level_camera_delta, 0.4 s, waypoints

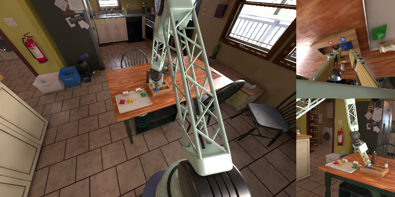R 87 748 917, 8 86 51, -99 0 15, 36. Camera 838, 0 71 70, 100 0 0

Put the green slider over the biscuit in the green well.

R511496539481538534499
